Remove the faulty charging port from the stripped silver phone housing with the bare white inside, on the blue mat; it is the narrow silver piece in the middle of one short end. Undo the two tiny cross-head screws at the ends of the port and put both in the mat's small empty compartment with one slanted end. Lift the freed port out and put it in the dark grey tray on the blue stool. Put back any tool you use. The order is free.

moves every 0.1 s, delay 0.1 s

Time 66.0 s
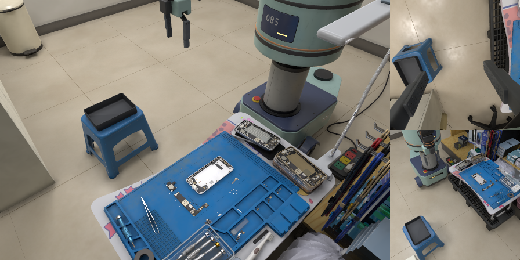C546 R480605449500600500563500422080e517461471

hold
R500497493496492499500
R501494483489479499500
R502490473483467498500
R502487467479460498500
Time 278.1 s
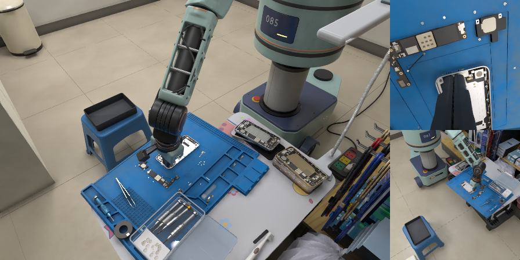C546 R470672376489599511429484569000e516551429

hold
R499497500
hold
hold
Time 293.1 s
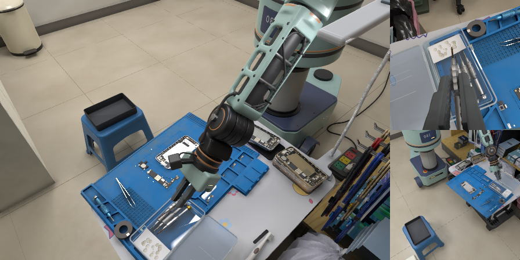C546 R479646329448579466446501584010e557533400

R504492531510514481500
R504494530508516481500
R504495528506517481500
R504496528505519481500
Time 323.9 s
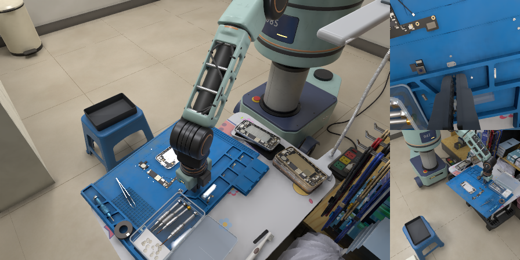C546 R493672354503600504569495572016e533559417

R500503500500500500492
R501502501
hold
hold
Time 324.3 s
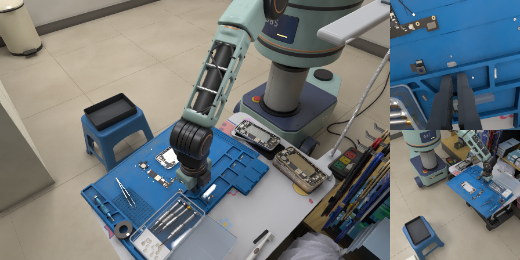C546 R493673354503600504569495572006e533560417

hold
hold
hold
hold
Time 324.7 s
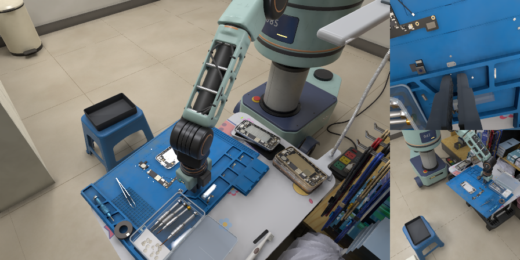C546 R493673354503600504569495572006e533560417

hold
hold
hold
hold
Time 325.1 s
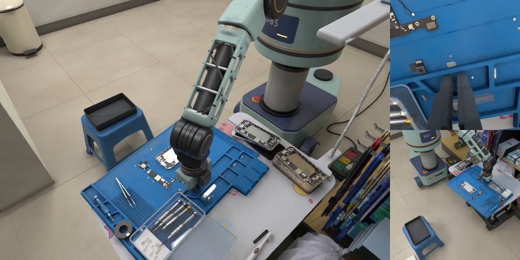C546 R493673354503600504569495572006e533560417

hold
hold
hold
hold
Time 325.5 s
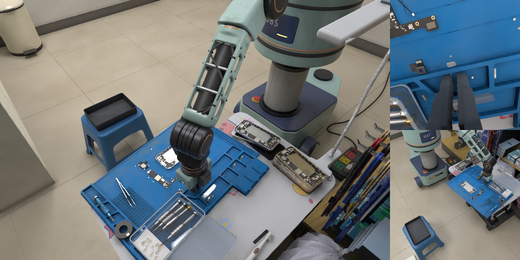C546 R493673354503600504569495572006e533560417

hold
hold
hold
hold
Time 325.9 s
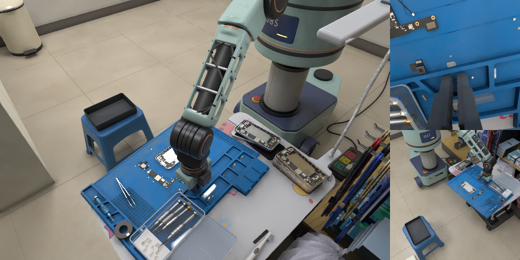C546 R493673354503600504569495572006e533560417

hold
R501492500
R499485501500497500513
R491476509500484500500
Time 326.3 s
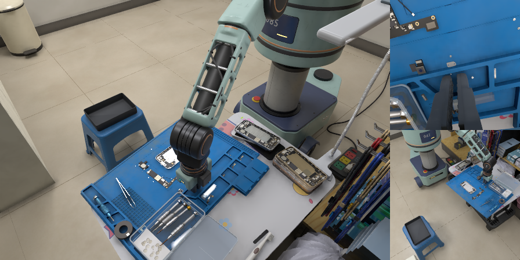C546 R493672354503600504569495572006e533557417

R481472518501469500500
R475476526503458499500
R473483529504453499500
R475490529506451499500
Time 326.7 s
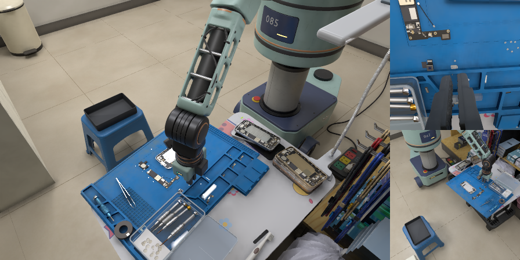C546 R488665359501600506545494589019e526546418

R476494529506451499500
R476495527506451499500
R475497527506451499500
R475499526505451500500
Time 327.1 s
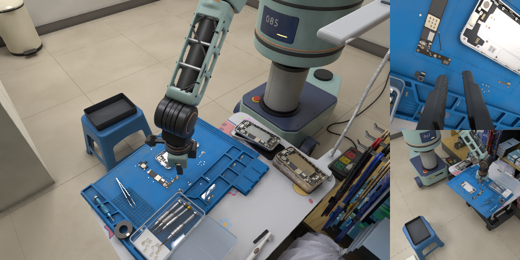C546 R481663367498599512495488599019e522543422

R475502526504452500500
R477508523503456500500
R478512520502461500500
R483514515501470500500
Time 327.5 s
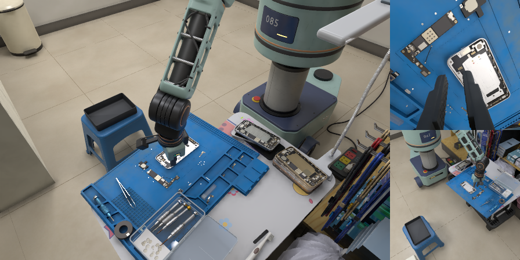C546 R473664375492599513449484585019e518542426

R487513511500477500500
R492509507500486500500
hold
hold
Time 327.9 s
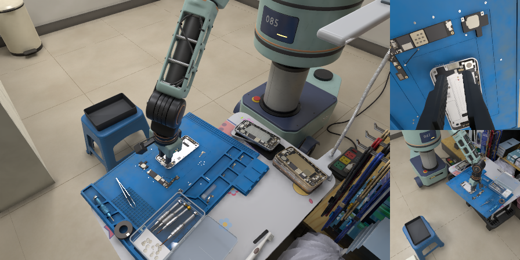C546 R469668378489599512430484570019e516544428

hold
hold
hold
R501503500
R501507499500501500500
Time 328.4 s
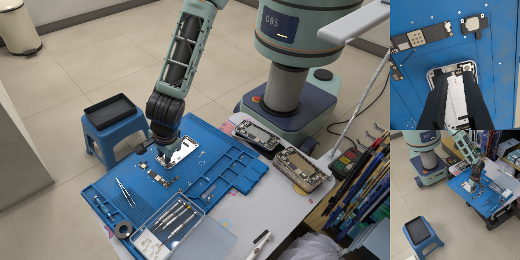C546 R469668378488599511429484569019e516544428

R501509499
R500509499
R500507500
R500506500
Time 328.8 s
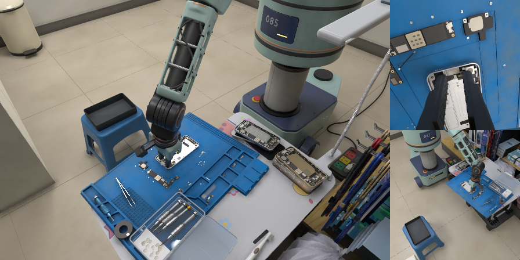C546 R469671378489599512430484569019e517548428

R500504500
R500505500
hold
hold
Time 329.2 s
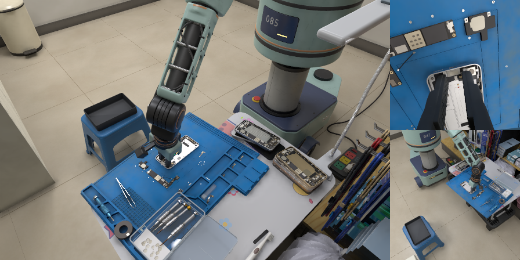C546 R469671378489599511430484569018e517549428

hold
hold
hold
hold
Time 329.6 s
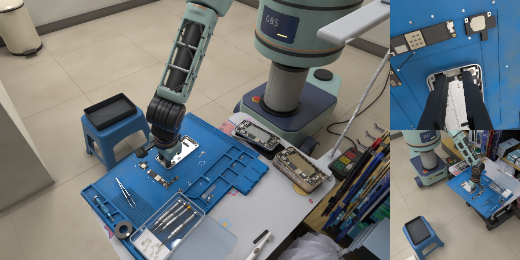C546 R469671378489599511430484569018e517549428

hold
hold
hold
hold
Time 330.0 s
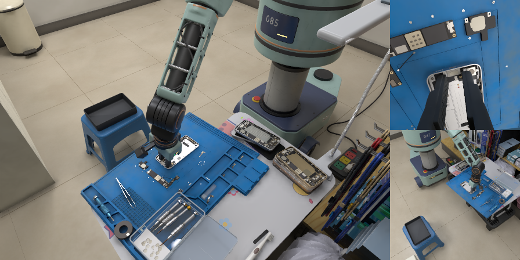C546 R469671378489599511430484569018e517549428

hold
hold
hold
hold
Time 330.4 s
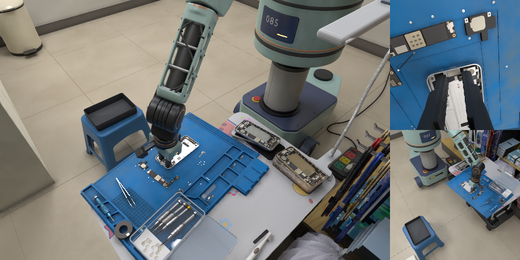C546 R469671378489599511430484569018e517549428

hold
hold
hold
hold
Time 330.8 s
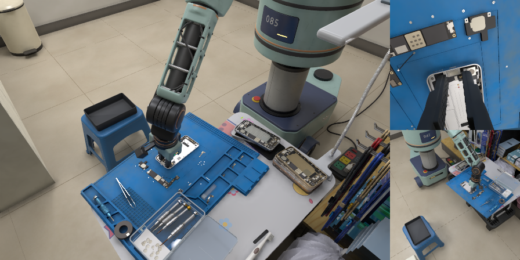C546 R469671378489599511430484569018e517549428

hold
hold
hold
hold
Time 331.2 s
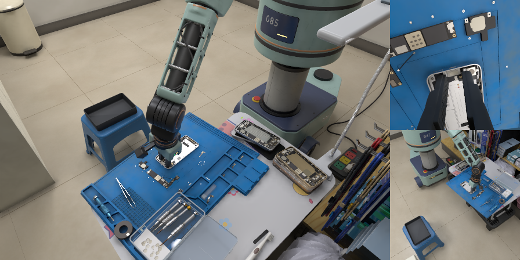C546 R469671378489599511430484569018e517549428

hold
hold
hold
hold
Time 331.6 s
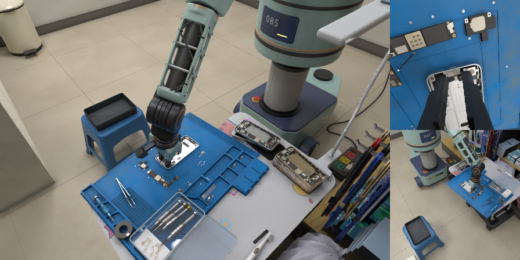C546 R469671378489599511430484569018e517549428

hold
hold
hold
hold
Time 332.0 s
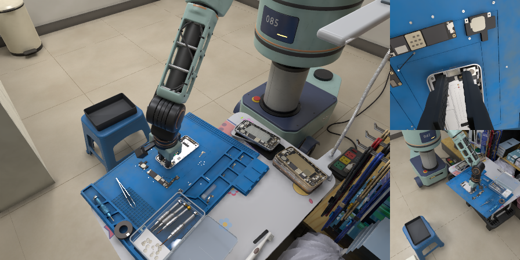C546 R469671378489599511430484569018e517549428

hold
hold
hold
hold
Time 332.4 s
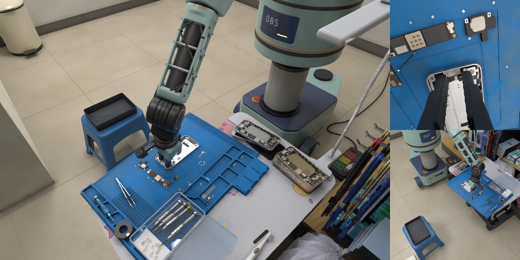C546 R469671378489599511430484569018e517549428

hold
hold
hold
hold
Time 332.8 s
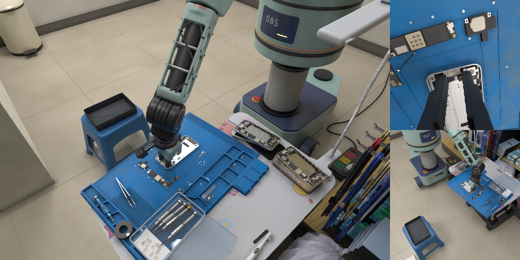C546 R469671378489599511430484569018e517549428

hold
hold
hold
hold
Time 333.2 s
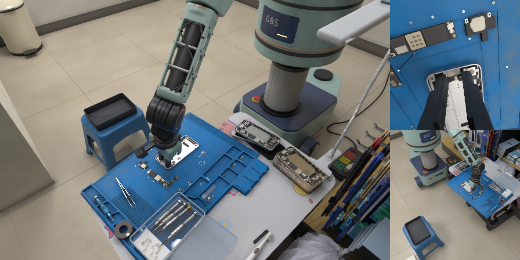C546 R469671378489599511430484569018e517549428

hold
hold
hold
hold
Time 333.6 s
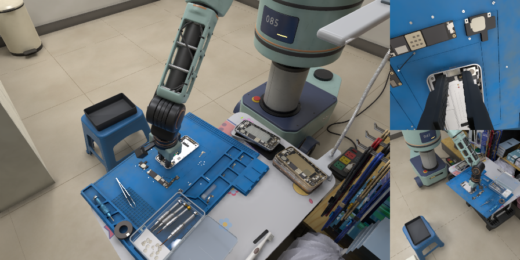C546 R469671378489599511430484569018e517549428

hold
hold
hold
hold
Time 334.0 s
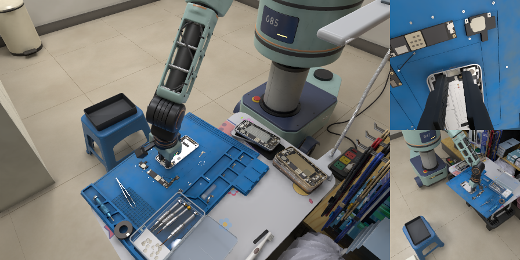C546 R469671378489599511430484569018e517549428

hold
hold
hold
hold
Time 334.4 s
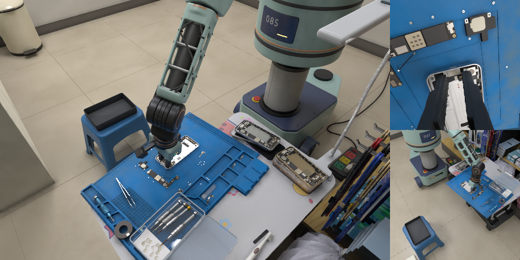C546 R469671378489599511430484569018e517549428

hold
hold
hold
hold
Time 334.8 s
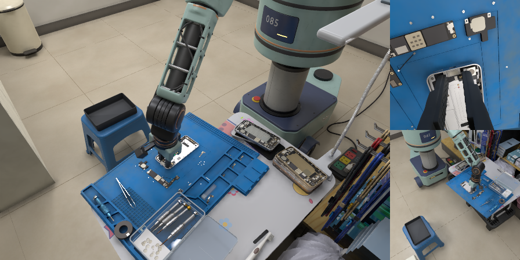C546 R469671378489599511430484569018e517549428

hold
hold
hold
hold
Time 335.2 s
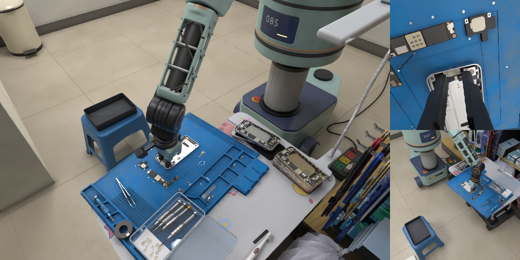C546 R469671378489599511430484569018e517549428

hold
hold
hold
hold
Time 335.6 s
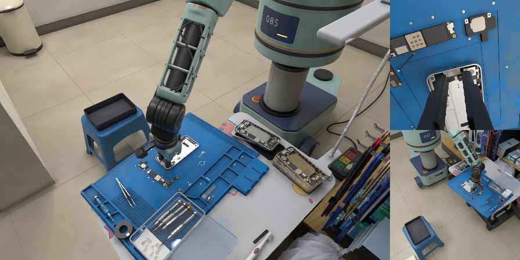C546 R469671378489599511430484569018e517549428

hold
hold
hold
hold
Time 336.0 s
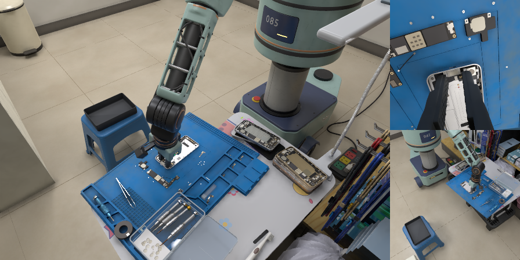C546 R469671378489599511430484569018e517549428

hold
hold
hold
R501505501499500499500
R501505501498500498500
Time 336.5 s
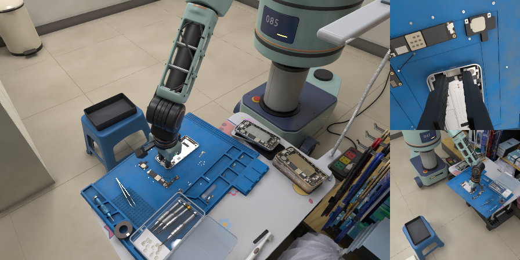C546 R469671378489599511430484569018e517549428

hold
R501505501499500498500
hold
hold
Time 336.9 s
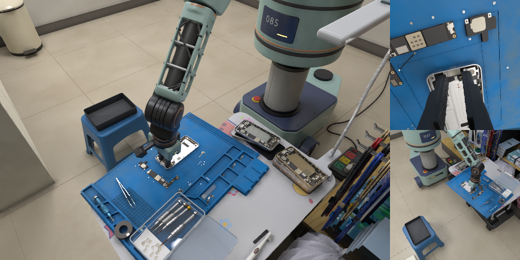C546 R469671378491599509429487570018e516549429

hold
hold
R501505501500500500497
hold
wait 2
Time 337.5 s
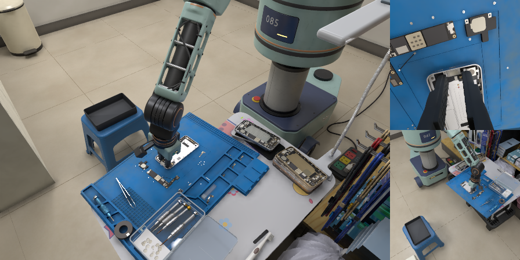C546 R469671378491599509429487570016e516549429

R501505501500500500497
hold
hold
R500504502
hold
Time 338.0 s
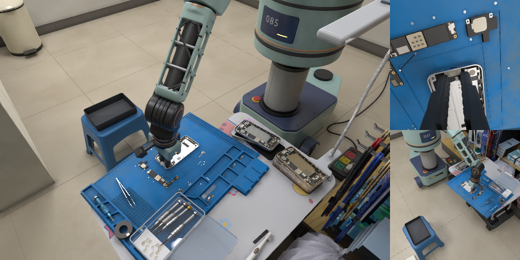C546 R469671378490599509429487570014e516548429

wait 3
R500501501
R501499501500500499505
R501497501
R501496501
hold
hold
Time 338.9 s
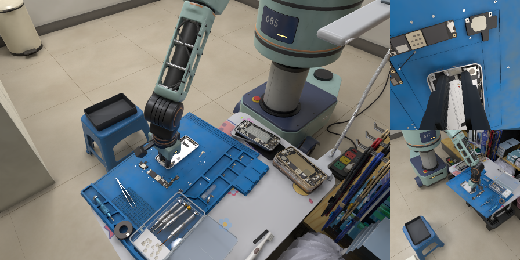C546 R469671378491599509429488570019e515547429

hold
R500498501502500499503
R500497502503500498500
R499497502
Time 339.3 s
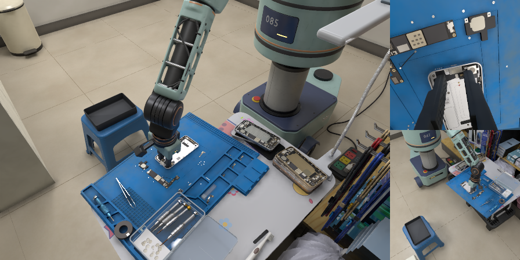C546 R469670378492599510429487569022e515548429

R498498502502500499500
hold
hold
R500500500
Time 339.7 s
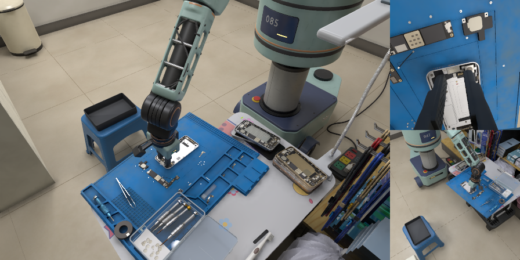C546 R469670379493599512429487569022e516549429

R501500500500500500497
hold
hold
R500501500
R500502500
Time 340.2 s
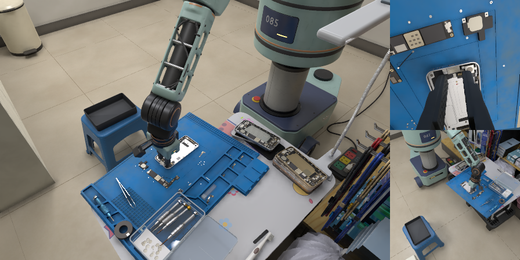C546 R469670379493599512429487569019e516549429

hold
R500501500
hold
hold
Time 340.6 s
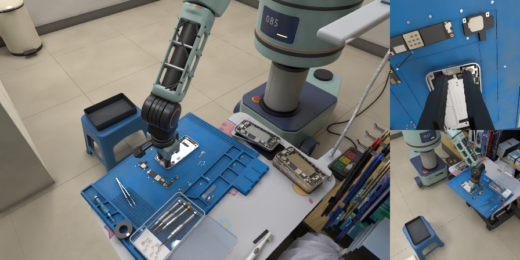C546 R469671378493599512429487569019e516550429

R500500500
R500501500
R500502500
R500502500
hold
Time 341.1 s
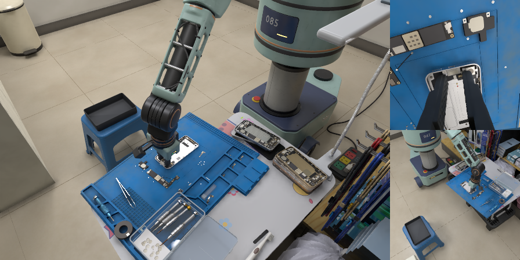C546 R469671378493599512429487569019e516551429

hold
hold
R501502500
R501503500
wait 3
R501501500
R500499500
R500498500
R500496500500500500503
hold
hold
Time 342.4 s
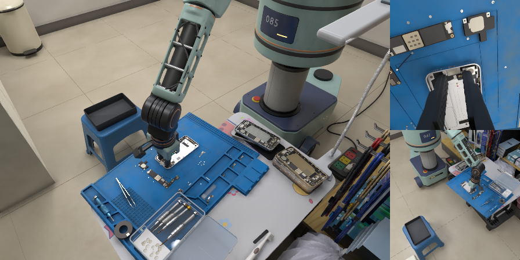C546 R469670378493599512429487569019e516550429

hold
hold
R500500500500500500496
hold
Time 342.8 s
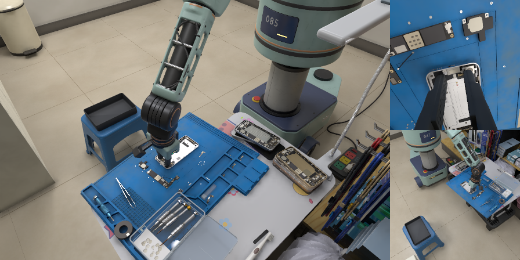C546 R469670378493599512429487569021e516549429

hold
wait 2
R500501501
hold
hold
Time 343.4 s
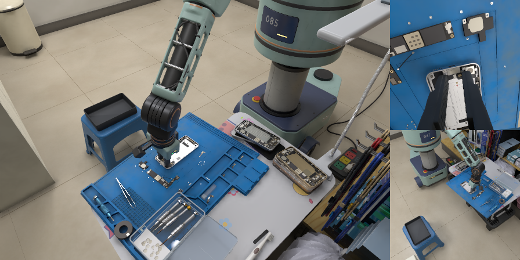C546 R469671378493599512429487569017e516550429

hold
R500500500
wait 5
R500500499
hold
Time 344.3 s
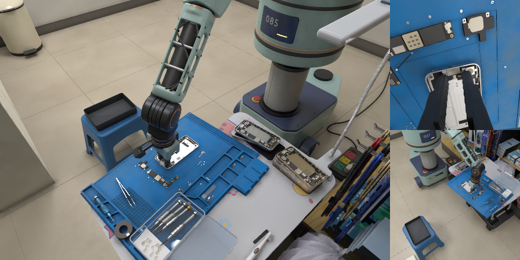C546 R469671379493599512429487569017e516550429

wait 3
R500500501
R500501501
R500502501
R501503501
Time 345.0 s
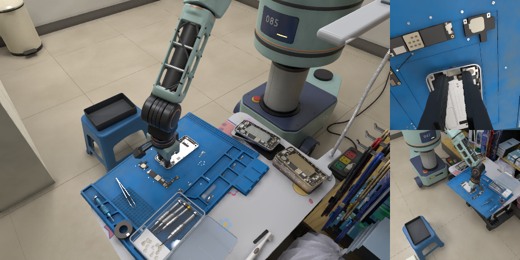C546 R469671378493599512429487569017e516551429

R501504501
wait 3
R501504501501500500497
hold
hold
R501503501500500499500
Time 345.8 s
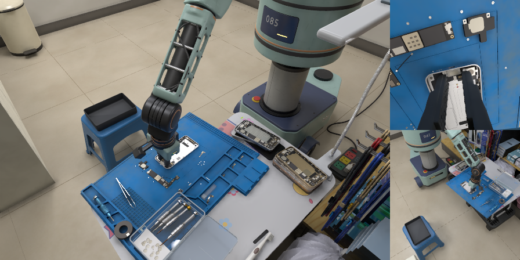C546 R469671378492599512429486569016e517551429

hold
R501503501
hold
hold
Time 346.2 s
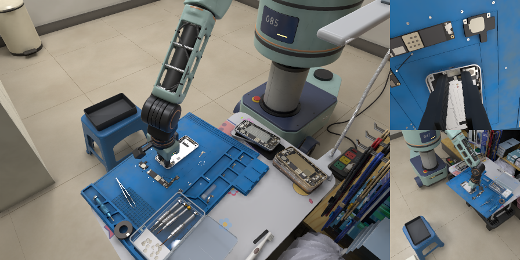C546 R469671378493599512429487569016e516551429

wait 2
R501502501
R501501500
R500500500
R500499500
R500498500
R500497500
R500496500
R500494500
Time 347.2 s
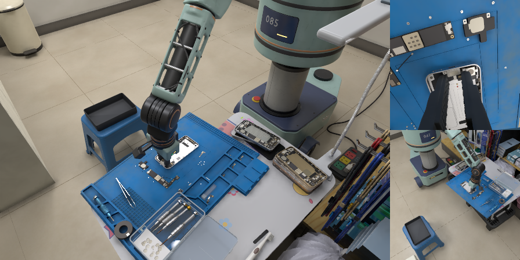C546 R469671378493599512429487569016e516551429

R500492500
R500491500
hold
R501496501
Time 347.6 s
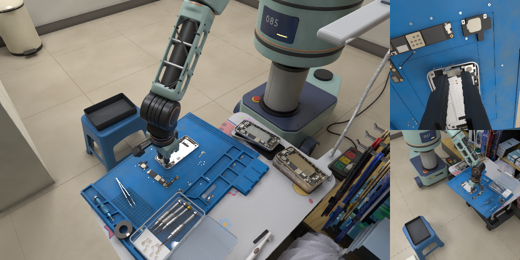C546 R469669378493599512429487569016e516548429

hold
hold
hold
hold
R499491501
